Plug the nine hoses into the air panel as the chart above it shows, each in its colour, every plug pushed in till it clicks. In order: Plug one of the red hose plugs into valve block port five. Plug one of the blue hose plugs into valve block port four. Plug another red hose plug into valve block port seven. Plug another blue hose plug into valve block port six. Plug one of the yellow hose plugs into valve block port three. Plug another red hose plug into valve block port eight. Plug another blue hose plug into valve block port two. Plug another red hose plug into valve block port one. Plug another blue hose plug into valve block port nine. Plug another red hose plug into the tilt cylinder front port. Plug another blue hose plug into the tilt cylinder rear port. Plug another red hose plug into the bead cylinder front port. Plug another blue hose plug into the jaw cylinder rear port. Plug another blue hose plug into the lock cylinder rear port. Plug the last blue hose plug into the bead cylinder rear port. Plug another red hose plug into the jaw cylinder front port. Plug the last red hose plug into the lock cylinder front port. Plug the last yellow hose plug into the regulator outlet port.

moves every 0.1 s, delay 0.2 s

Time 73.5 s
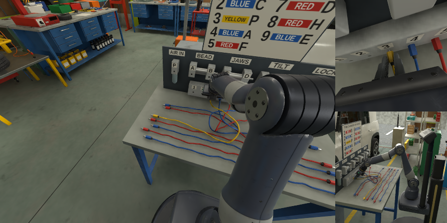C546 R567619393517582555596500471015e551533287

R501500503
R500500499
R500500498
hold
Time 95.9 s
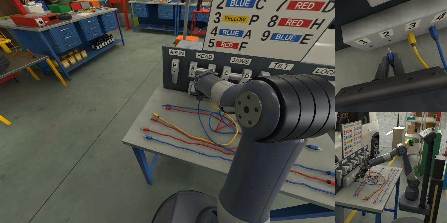C546 R550618391518582554595500469015e545532284

R501499499
hold
hold
R504498500
R507497501501501500500
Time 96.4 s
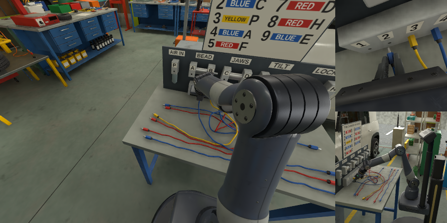C546 R551620393518582554595500469015e545533286

R506498503
R503499504
R503499506
R503500507
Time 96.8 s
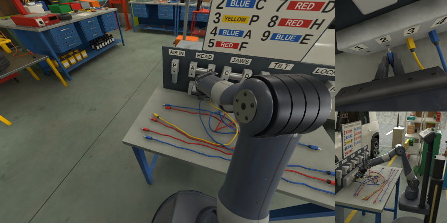C546 R553619393518582555595500468015e546533286

R503500508
R504500509
R504500510
R504500510
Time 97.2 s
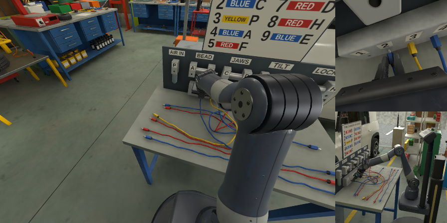C546 R554619397518582555595500468015e546534289

R503500508
hold
R501500502
R500500498
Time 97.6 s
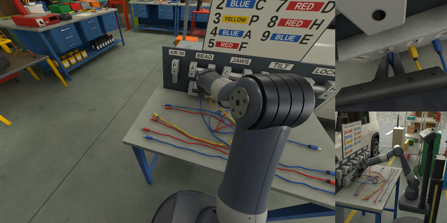C546 R555619399518582554595500468015e546535291

R500500497
hold
hold
R500499498499500500515
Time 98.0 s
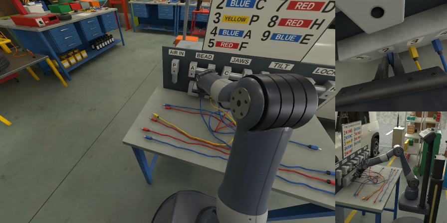C546 R554619398518581555595500468015e546535290

R500499498499500500511
hold
hold
R500496496
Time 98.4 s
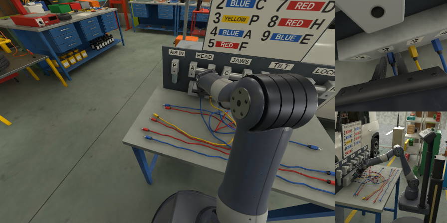C546 R554619398518582555595500468025e546535290

R498490492
R495481485
R490471476500498500500
R483471470500494500500
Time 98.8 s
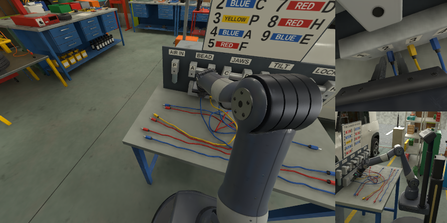C546 R554618396518582554595500468026e546534288

R476479470500488500500
R472490475500484500500
R472497480500482501500
R472500481499481501500
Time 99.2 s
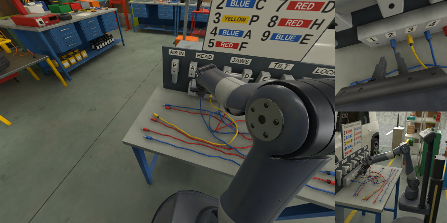C546 R548608387515582556597500474026e545528274

R472501482499482500500
R472502482500482500500
R472501482500481501500
R472501482500481501500
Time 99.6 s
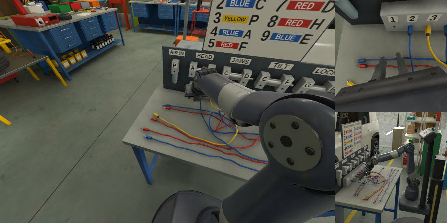C546 R534607377498582557600500504026e545526266

R472501482500482500500
R472502482500481500500
R472501482500481501500
R472501482500482501500
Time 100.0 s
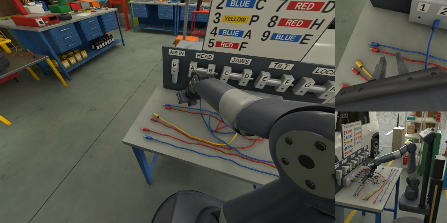C546 R523607370484582555596500528026e545525261

R472501482499482500500
R472502482499481500500
R472501482500481500500
R472501482500482501500
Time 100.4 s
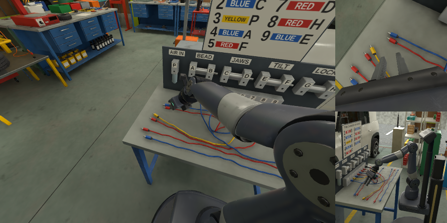C546 R511608363469582549585500553026e545524259

R472501482500482501500
R472502482500482500500
R473501482500481500500
R472503481500482501500
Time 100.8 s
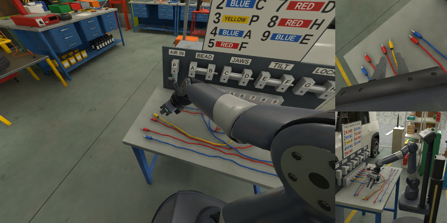C546 R497609354456582537564500577026e544525259

R472508481500483501500
R473515482500485500500
R476522485500489500500
R482522488500494501500
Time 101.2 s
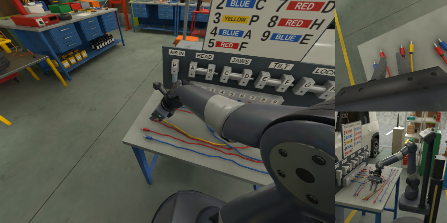C546 R484611346448582524541500591026e542525262

R489518492
R495510496
R499504499
hold
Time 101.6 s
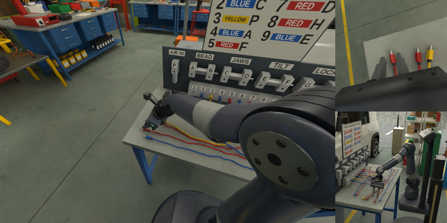C546 R476620341445582518531500595026e538526266

hold
hold
R501503500
R501508500
R501512500500501500500
